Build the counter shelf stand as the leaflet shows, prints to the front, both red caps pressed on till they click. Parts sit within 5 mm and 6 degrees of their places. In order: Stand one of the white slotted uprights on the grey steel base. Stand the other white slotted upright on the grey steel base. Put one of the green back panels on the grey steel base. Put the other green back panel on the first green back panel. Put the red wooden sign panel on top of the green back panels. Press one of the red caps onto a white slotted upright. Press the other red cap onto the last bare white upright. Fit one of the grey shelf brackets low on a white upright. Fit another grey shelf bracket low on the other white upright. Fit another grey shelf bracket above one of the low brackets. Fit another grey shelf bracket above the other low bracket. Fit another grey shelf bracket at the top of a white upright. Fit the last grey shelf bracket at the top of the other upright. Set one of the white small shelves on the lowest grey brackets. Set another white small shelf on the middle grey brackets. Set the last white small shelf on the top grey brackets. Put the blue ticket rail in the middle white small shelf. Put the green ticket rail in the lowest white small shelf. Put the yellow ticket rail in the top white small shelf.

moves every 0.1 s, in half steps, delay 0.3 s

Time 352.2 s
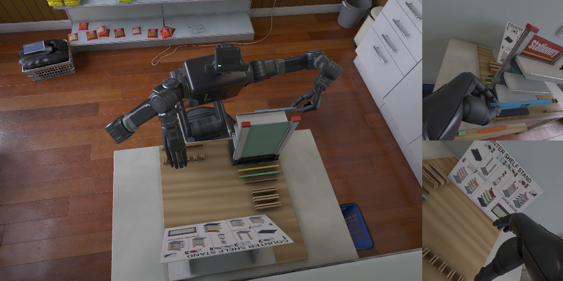C561 R478733370500600500532500405096t515488623i521606624m504606625r487607622l472604602e415740398 L595736426416552487478489597000t516462624i516445625m507455563r490457555l478458550e647752521

L453498465e503468465
L468504473499500503500
L482502483
hold
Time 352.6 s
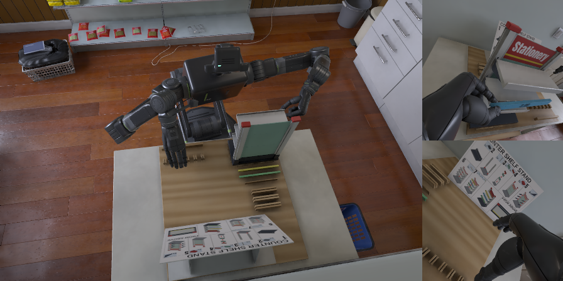C561 R478733370500600500532500405096t515488623i521606624m504606625r487607622l472604602e415740398 L582734417415551486477488597000t516462624i516445625m507455563r490457555l478458550e648742513

L498498501
hold
hold
hold
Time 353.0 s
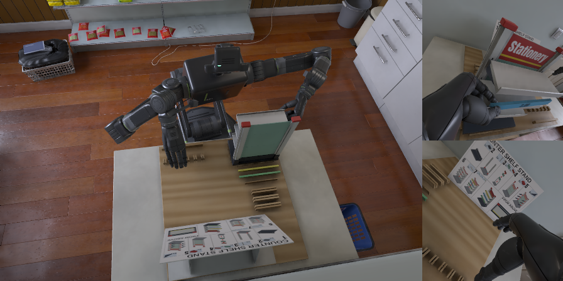C561 R478733370500600500532500405096t515488623i521606624m504606625r487607622l472604602e414740398 L580735415414550486478488597000t516462624i516445625m507455563r490457555l478458550e648740511

hold
L500498500
hold
L498498501
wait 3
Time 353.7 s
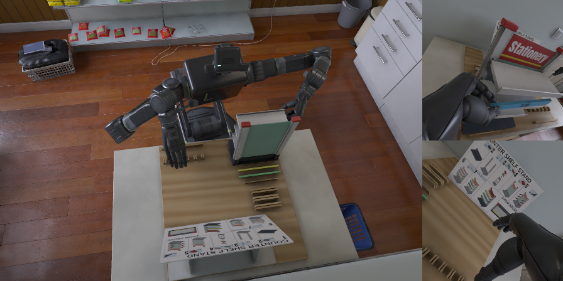C561 R478733370500600500532500405096t515488623i521606624m504606625r487607622l472604602e414740398 L580735415414550486477489597000t516462624i516445625m507455563r490457555l478458550e648740511

L499498503492504494500
L499498503486506490500t501488496i502513495
L499500498
L501502496495502497500
L500502494
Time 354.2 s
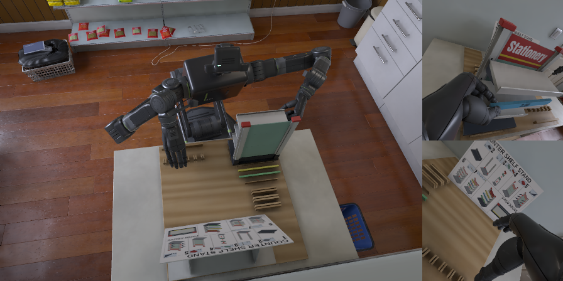C561 R478733370500600500532500405096t515488623i521606624m504606625r487607622l472604602e414740398 L580735415416552485479494598000t516462624i516445625m507455563r490457555l478458550e648740511

L500502494
L499504496
L500508500
L499508503
